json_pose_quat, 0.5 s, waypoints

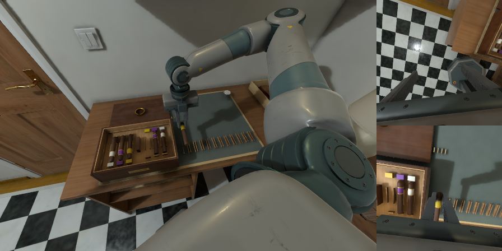R 453 -264 950, 0 -1 -100, -42 -91 1, 18. L 483 375 1102, 0 0 -100, 0 -100 0, 128. Base. Head -37 50. Camera 116 -46 1429, 51 -38 -77, -60 -80 0
{"right": {"position": [0.453, -0.264, 0.950], "rotation": [0.005, 0.977, -0.215, -0.001], "gripper": 0.018}, "left": {"position": [0.483, 0.375, 1.102], "rotation": [0.000, -1.000, -0.001, 0.001], "gripper": 0.128}, "base": [0.000, 0.000, 0.000], "head": [-0.641, 0.880]}

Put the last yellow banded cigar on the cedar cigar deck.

{"right": {"position": [0.523, -0.129, 0.943], "rotation": [0.000, 0.977, -0.215, -0.001], "gripper": 0.016}, "left": {"position": [0.483, 0.376, 1.102], "rotation": [0.000, -1.000, -0.001, 0.000]}, "head": [-0.639, 0.880]}
